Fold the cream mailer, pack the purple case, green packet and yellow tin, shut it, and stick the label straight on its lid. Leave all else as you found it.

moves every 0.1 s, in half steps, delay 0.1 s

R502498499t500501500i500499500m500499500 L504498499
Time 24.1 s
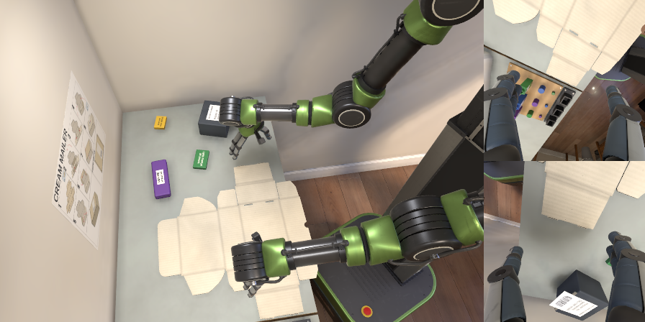C557 R501771441500600500414500450126t500425646i512574647m488574647e570696420 L513749319500600500586500550126t500575645i512426647m488426647e580665316

R492500492497494503500t500509500i500491500m500491500 L501506502499494506500
R475500477491484510500t500512500i500488500m500488500 L499516504497486514500
R460502463484474515500t500511500i500489500m500489500 L504528509496476517500
R453500449479468517500t500510499i500490499m500490499 L511536513497468520500
R458496438474464512500t500511500i500489500m500489500 L531538518499462514500
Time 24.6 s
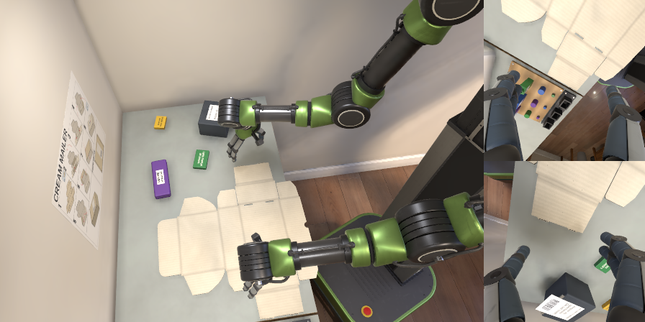C557 R495772435494599492421490440103t500439646i512559647m488559647e569695420 L512753321492600497579508560126t500575645i512426647m488426647e586673317

R468492430471464507500t500511500i500489500m500489500 L552538521500458508500
R480488423470464503500t500512500i500488500m500488500 L570536524502456500500
R489484421471464499500t500511500i500489500m500489500 L578534528503456497500
R495482420470464497500t500511500i500489500m500489500 L578528528503458495500
R497480421470462497500t500502500i500499500m500499500 L575524529505458495500
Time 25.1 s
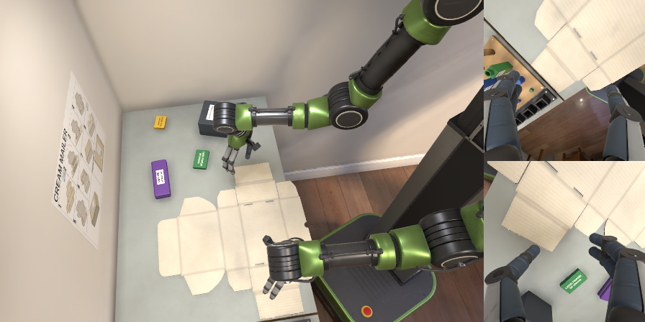C557 R490769419498595470440474424070t500456646i512543647m488543647e566695418 L525761326492600495556509582126t500575645i512426647m488426647e605687319

R501478422470462497500t500510499i500493499m500493499 L573522529506458493500
R503476422472462497500t500504500i500496500m500496500 L571520530508456494500
R506474425472464497500t500505500i500495500m500495500 L565514529508460492500
R508474426472464497500t500507499i500494500m500494500 L560510525508466492500
R510472428472462497500t500518496i500486498m500486498 L543506517506476493500
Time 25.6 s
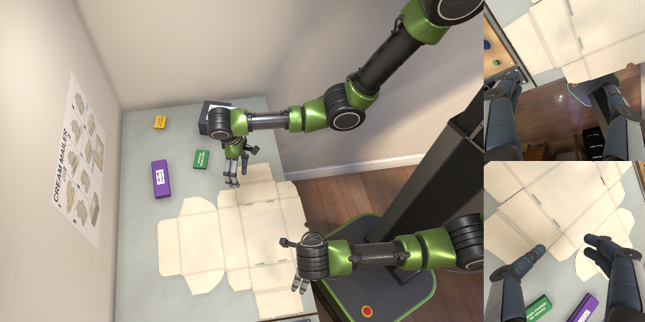C557 R491765402511587451461459418055t500464645i512536647m488536647e563694416 L539765333498600498529502596126t500575645i512426647m488426647e621694320

R509472430471462499500t500505499i500496499m500496499 L524504510
R509470432471462499500t500494501i500503500m500503500
R510470435471462501500
R510470435472462503500
R509470438472462505500
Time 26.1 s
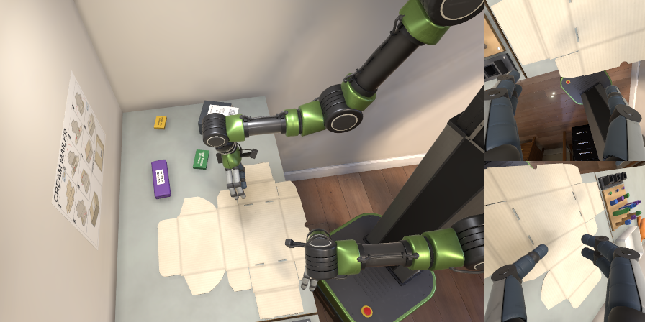C557 R493759387527575440485442420053t500464645i512535646m488535646e560692413 L542766334500600500524500597126t500575645i512426647m488426647e623695320

R509470438474462506500 L504498499
R509470440473462508500
R508470442473462508500
R510470443473462508500
R512470445473462508500
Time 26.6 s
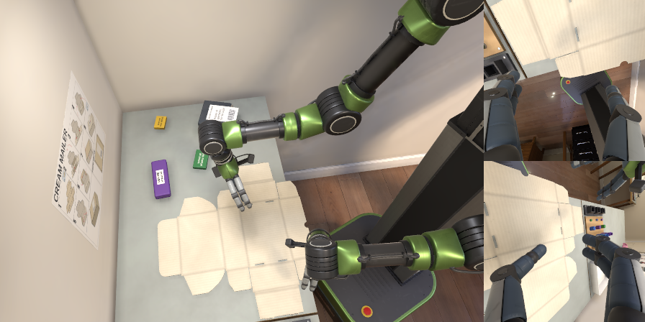C557 R495752374542564436509427432055t500463645i512535646m488535646e558691411 L542765334500600500524500597126t500575645i512426647m488426647e624695320

R514470446473462510500
R513470450473462510500
R513470450473462510500
R514474454475466508500
R512476460479470509500
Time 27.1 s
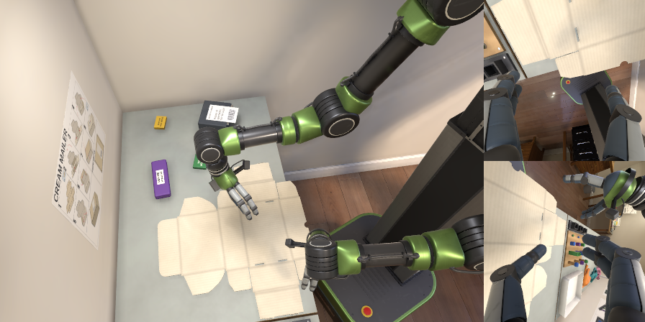C557 R497746363556555438531417454055t500463645i512535646m488535646e556690408 L542765334500600500524500597126t500575645i512426647m488426647e624695320

R509482471486478507500
R506488485
hold
R504498499
hold
hold
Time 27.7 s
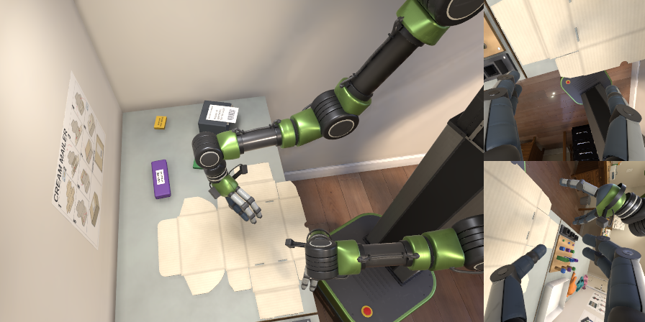C557 R498744360560553440537415462055t500463645i512535646m488535646e555690406 L542765334500600500524500597126t500575645i512426647m488426647e624695320

hold
hold
R504498499
L504498499
hold
R504496499
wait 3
B501500499
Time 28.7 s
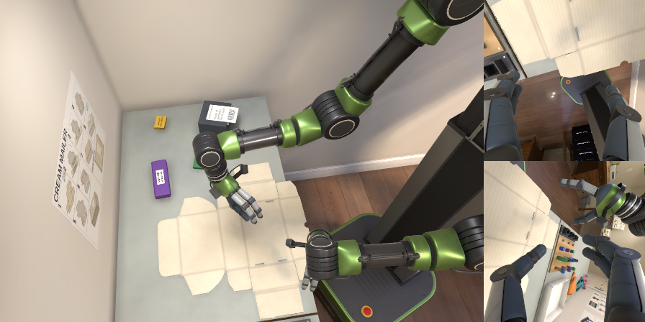C557 R499744359560553440537415462055t500463645i512535646m488535646e555690406 L543765334500600500524500597126t500575645i512426647m488426647e624695320

B504500490
B510499475
R500500500 B517498458
R498502500498500500500 B523497445
B527497436
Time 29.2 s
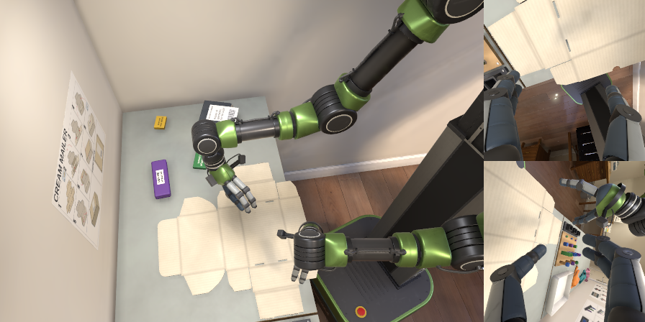C557 R494743370555553435534415459055t500463645i512535646m488535646e554690411 L535765341500600500533500595126t500575645i512426647m488426647e616695320

B529496431
B529496431
R506496501 B526496435
B522497443
B517498456
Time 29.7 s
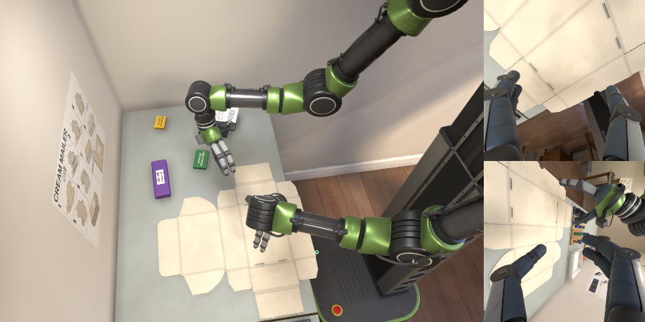C557 R480744405536552423522415452055t500463645i512535646m488535646e551690429 L512766365500600500556500583126t500575645i512426647m488426647e584695324

B512499472
B505499488
hold
hold
hold
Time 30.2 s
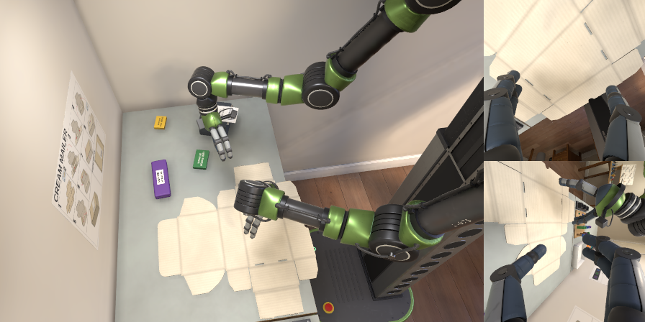C557 R480744412532552421520415451055t500463645i512535646m488535646e551690432 L510765371500600500561500580126t500575645i512426647m488426647e579695326

hold
hold
hold
R502510499e498510500 L502510499e498510500
R505524497e498526500 L504526499e498526500
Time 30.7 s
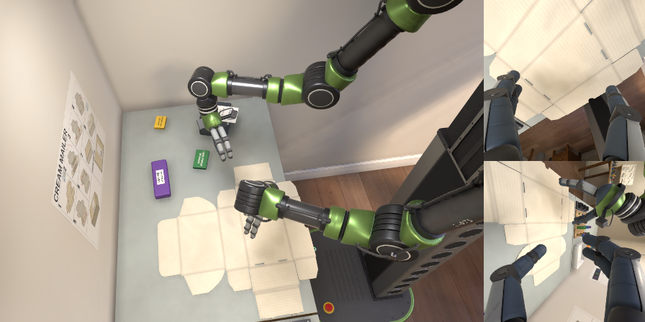C557 R479744412532552421519415451055t500463645i512535646m488535646e550690432 L509766371500600500561500580126t500575645i512426647m488426647e579695326

R505542497e498542500 L505542497e498542501
R502548499e496550501 L502548499e498550501
R502544499e496546501 L500544498e498548501
R500528500e496532501 L500530500e498532501
hold
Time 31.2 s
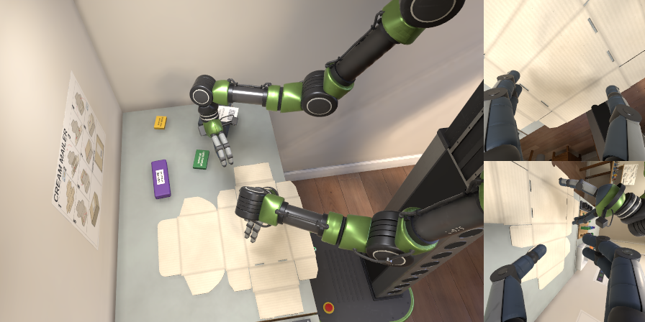C557 R480753412532552421519415451055t500463645i512535646m488535646e550699432 L510775371500600500561500580126t500575645i512426647m488426647e579705326

R502502499 L502502499
hold
hold
hold
hold
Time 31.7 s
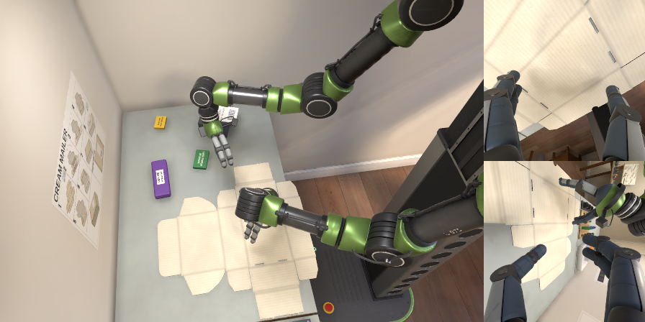C557 R480754412532552421520415451055t500463645i512535646m488535646e550700432 L510775371500600500561500580126t500575645i512426647m488426647e579705326

L501516496
L500534494
L498554491500498500500
L497564489
L499562489
R502498499 L498554491502498500500
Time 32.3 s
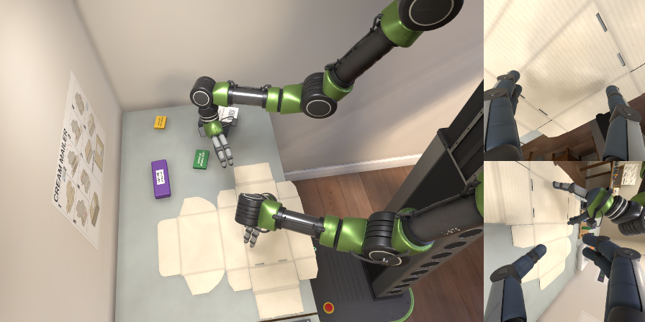C557 R480754412532553421520415451055t500463645i512535646m488535646e550700432 L509785369500600500560500580126t500575645i512426647m488426647e576704327

L500542494
L501532496
hold
L502508499
hold
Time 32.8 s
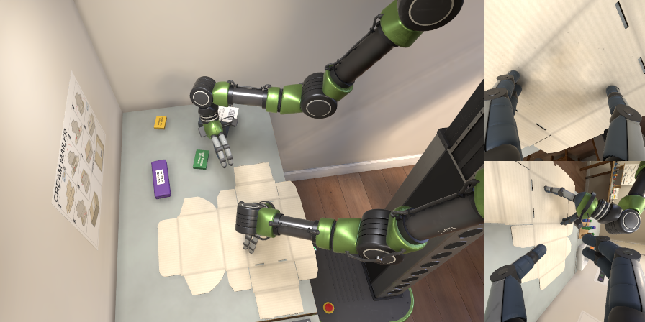C557 R480754412532553421520415451055t500463645i512535646m488535646e550700432 L508792369500600500559500581126t500575645i512426646m488426646e574703327

hold
hold
L506506516
L508506533500502500500
L512506552i500502501m500502501
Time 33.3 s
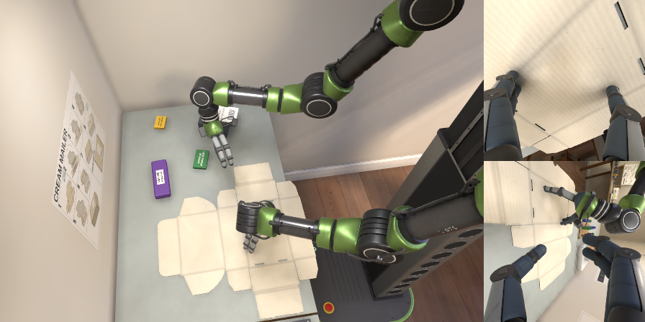C557 R480754411532553421520415451055t500463645i512535646m488535646e550700432 L509792371500600500559500580126t500575645i512424646m488424646e573703328

L513506561
L515506562500502500500
L514506551i500505502m500505502
L510506533
Li500506502m500506502
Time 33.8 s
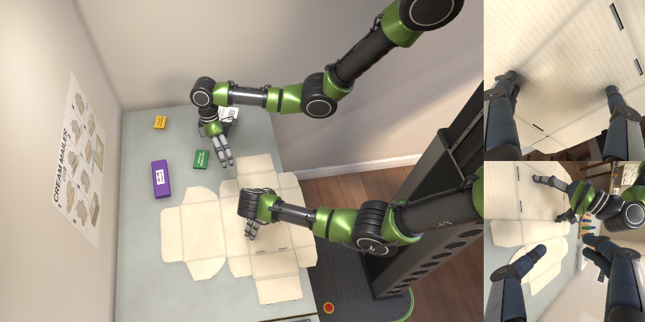C557 R480754411532553421520415451055t500463645i512535646m488535646e550700432 L510792382500600500560500580126t500575646i512423646m488423646e571702332

L507506506m500506502
Li500506502m500506502
Li500506503m500506503
Li500506503m500506503
L508506508m500507503
L512506519i500507503
L513506530i500507502
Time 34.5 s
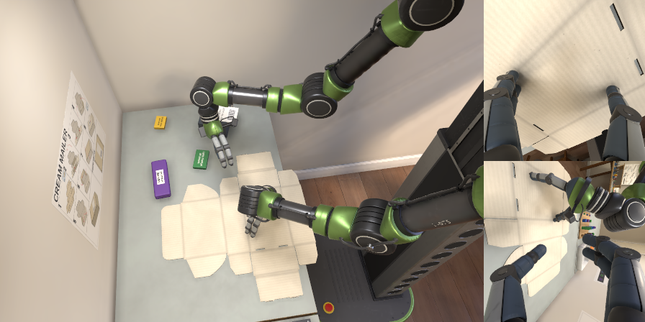C557 R480754411532553421520415451055t500463645i512535646m488535646e550700432 L511792383500600500560500580126t500575645i512425646m488425646e571701333

L514506533m500507502
L512506526i500507502
L511506515t500499501m500507502
L509496506
L506480501t500498501
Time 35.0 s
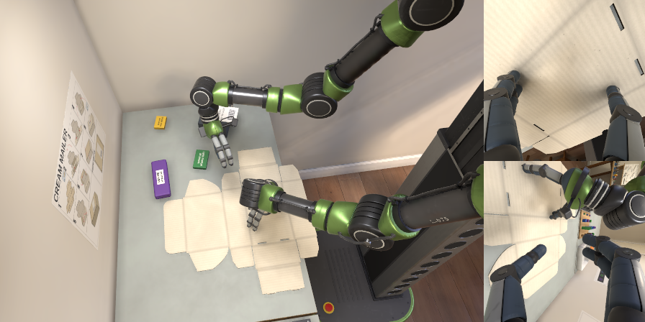C557 R480754411532553421520415451055t500463645i512535646m488535646e550700432 L512792388500600500560500580126t500576645i512427647m488427647e571701335

L506466501
L504456501t500499500i500501500m500500501
L504464499t500501499i500496499m500496499
L503478497i500495498m500495498
hold
